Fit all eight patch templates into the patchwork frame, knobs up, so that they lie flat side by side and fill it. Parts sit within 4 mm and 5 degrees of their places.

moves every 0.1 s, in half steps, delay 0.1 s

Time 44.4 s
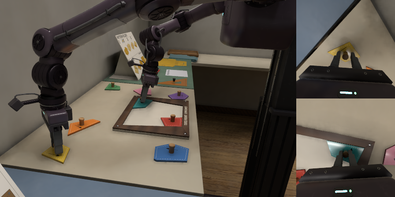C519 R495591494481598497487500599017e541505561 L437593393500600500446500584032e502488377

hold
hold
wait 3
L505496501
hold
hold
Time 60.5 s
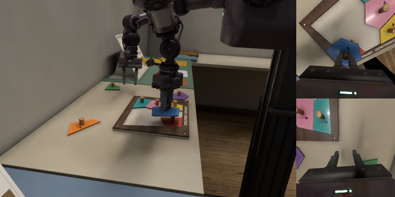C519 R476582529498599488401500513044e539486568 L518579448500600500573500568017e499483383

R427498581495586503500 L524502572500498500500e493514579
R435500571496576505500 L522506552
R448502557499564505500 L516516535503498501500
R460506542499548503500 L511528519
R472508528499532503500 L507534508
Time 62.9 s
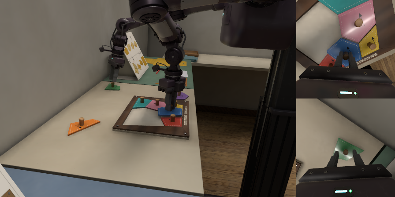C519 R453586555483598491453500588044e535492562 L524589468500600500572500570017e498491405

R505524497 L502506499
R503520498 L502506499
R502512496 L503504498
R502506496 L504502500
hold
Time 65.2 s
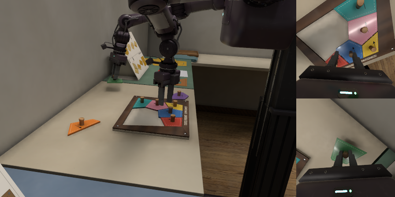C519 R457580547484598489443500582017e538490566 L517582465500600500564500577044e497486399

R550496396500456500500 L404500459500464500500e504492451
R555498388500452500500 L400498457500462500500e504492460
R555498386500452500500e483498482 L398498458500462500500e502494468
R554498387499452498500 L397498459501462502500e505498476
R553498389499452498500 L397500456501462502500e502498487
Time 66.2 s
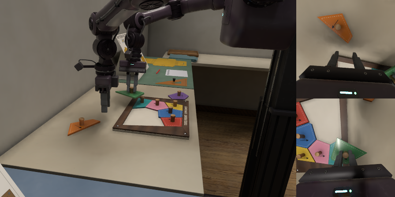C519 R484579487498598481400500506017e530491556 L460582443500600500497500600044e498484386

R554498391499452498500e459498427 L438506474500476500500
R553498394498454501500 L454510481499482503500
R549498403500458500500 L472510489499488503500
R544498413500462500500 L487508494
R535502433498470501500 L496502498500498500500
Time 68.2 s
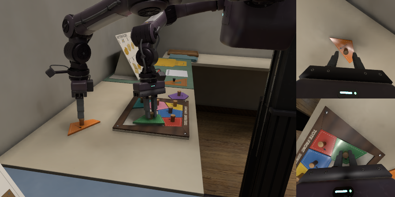C519 R505588445511598483417500445017e518496523 L443585436500600500475500597044e498487395

L507498503
hold
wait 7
R502500503
R503500505
hold
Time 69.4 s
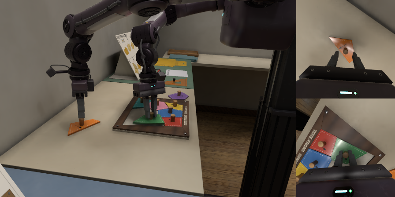C519 R504588445511598483417500445017e518496523 L443585436500600500475500597044e498487394

hold
hold
R501500502 L503506501
R499502503 L503514501500500500488
R501506502 L503522501
R501508502 L503528501
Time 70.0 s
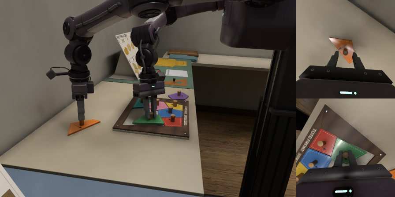C519 R504589445511598483417500445017e518497523 L443587436500600500475500597044e498488395

R503506501 L504526500
R504504500 L504520500
R506504499 L504512500
R508502498 L503504501
R506500499 L503500501
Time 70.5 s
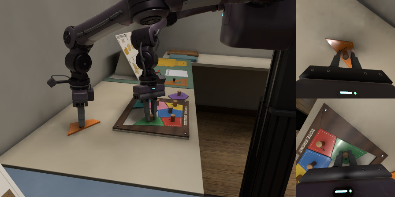C519 R505591445511598484417500445017e518498523 L443593436501600500475500597032e498492398

hold
hold
hold
R503500501500500500515 L504498500498500501468
hold
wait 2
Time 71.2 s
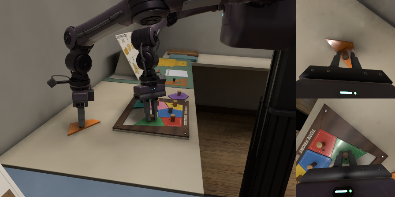C519 R505591445511598484417500445017e518498522 L443594436500600499475501597032e498492398

hold
hold
hold
hold
R501490502498500501512 L503490501e501492506
R501476502 L503476501e500484500
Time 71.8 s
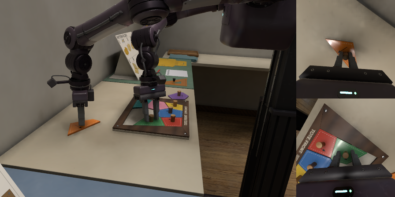C519 R505591445511598484417500445032e518498522 L443594436500600499475501597017e498492398

R502462508501502502500 L505462501501504502500e497478490
R504456519 L513452502500510500500
R504464535503502501500 L516448504500522500500
R508480556503506501500 L526456508500536500500
R509492578504508502500 L535468512499552498500
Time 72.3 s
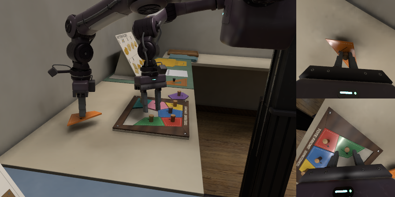C519 R505582449510598484416500446044e518493528 L444584436499600500484500599017e497485393

R513498597504510502500e524488579 L542482517499566498500
R522500611507512503500e533482590 L548492518500576500500
R527500616507512503500 L552496518500582500500e500480493
R535500617507512503500 L552498518500584500500e498474501
R541500615507512503500 L552498518500586500500
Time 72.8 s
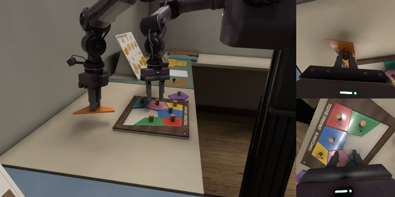C519 R509582476506599488411500455044e526490551 L456579441500600500547500588017e498478388

R548500611508512502500 L552498518500586500500
R553500608508514502500 L552498518500586500500
R558500605508514502500 L554500517499586498500
R566500603508512502500e595480567 L552498518500586500500e498478513
R568502595507512500500e599478557 L552498518502586499500e500474516
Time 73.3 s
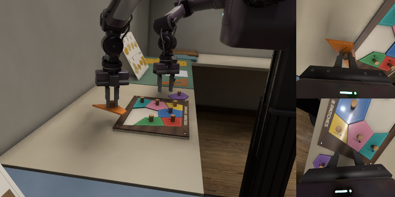C519 R523582507502600494406500467044e548486574 L470579446500600500597500524017e498472388

R563504583505510501500 L551498516502584499500
R557508568505508501500 L550498514500580500500
R546510550505508501500 L545498513500574500500
R533510532504506500500 L537502511500562500500
R520510518 L527508507500548500500e499490522
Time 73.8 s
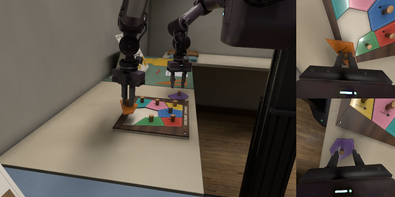C519 R539584528500600499403499476044e574482586 L484579451500600500585500448017e498466391

R510506508 L518516503500532500500
R504502502 L513528502500518500500
L507534500502508499500
L503534498500504500500
L502524496e498524504
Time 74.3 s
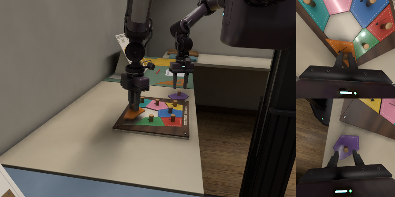C519 R541585531500600500403500477044e578482586 L488585452501600500567500426017e497468396

Le499516498
hold
L502498499
hold
hold
hold
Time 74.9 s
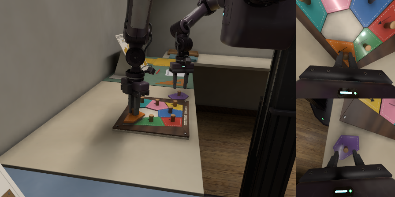C519 R541585531500600500403500477044e578482586 L488589452500600500567500426017e497471396

R500498496 L500500496
hold
hold
hold
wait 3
R502508496 L502500499
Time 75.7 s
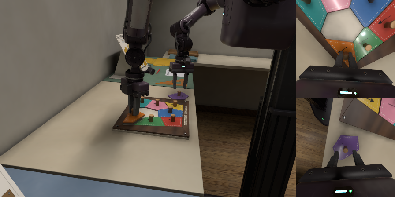C519 R541585531500600500403500477044e578482586 L488589452500600500567500426017e497471396

R502516496501500502488 L501502502
R502522496 L501506502
R503526498 L502508499
R502524496 L501506497
R502520496 L500506496
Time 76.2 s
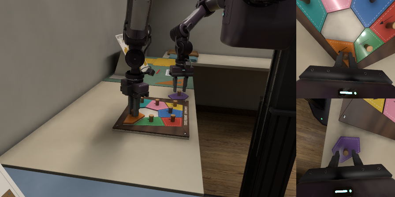C519 R541590531500600500403500477032e576484586 L488590452500600500567499426017e497472397

R502512499 L499504491
R502506499 L498502489e500512488
L498500492
hold
hold
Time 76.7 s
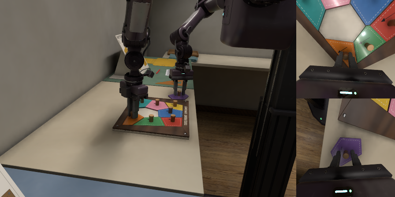C519 R542594531500600500403500477032e575486585 L487592451500600500567500426017e497474395

hold
R502498499500500500468 L502500499500500500515
hold
hold
L502498496
hold
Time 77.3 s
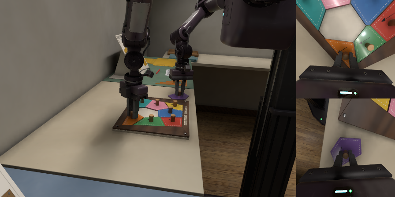C519 R542594531500600500403500477018e575485586 L487592451500600500567500426028e497474395

hold
R501492497 L502490499501500502512
R501480497 L502476499
R499464494500498500500 L497464495
R491450489500492500500 L489458490
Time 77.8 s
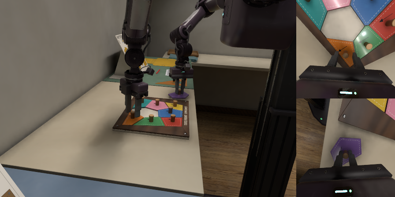C519 R541591530500600500403500476017e576485586 L487588451500600500567500426044e497472394

R480450477502484499500e466486497 L477456486500500500540
R464458463502472499500 L462458479499500498540
R450470448500462500500 L446460472501500497540
R439484436500452500500 L430460465500500500538
R434492425500444500500 L419458457
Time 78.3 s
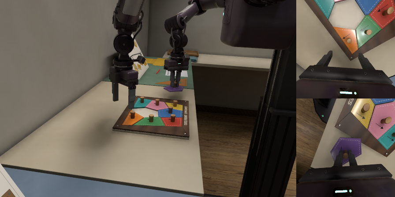C519 R532580521500600500412500453017e565483583 L476577446500600500567500426084e498465389

R433496414500438500500e388502434 L415458455e505494485
R434498409500436500500e392498424 L418458456
R438498407501438502500 L424460459
R443498404499438503500 L436458466
R448498401498436501500 L455458475
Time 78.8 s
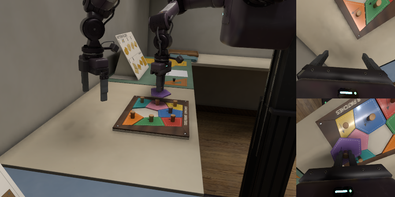C519 R513580497500600501454501411017e536484564 L453565435500600500567500426110e499461386

R454496404498440501500 L470466485
R461496411498446501500 L483484491
R470500427500454500500 L492496495
R478506443500464500500 L499500498
R486516462498476501500
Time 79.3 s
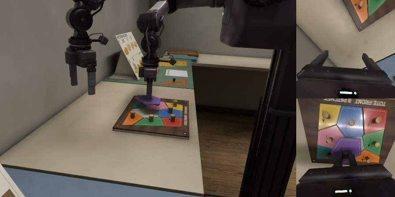C519 R501580473501600500504500400017e520484540 L446560431500600500567500426110e499459387

R494528478499486503500
R498534489e496512481
R502534499500498500500
R503522501
R503508501
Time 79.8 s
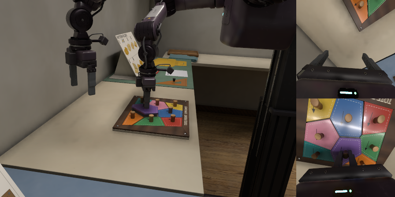C519 R500588468500600500514500401017e518487532 L446560431500600500567500426110e499459387

hold
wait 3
R502498503
R503498505 L504498502
hold
hold
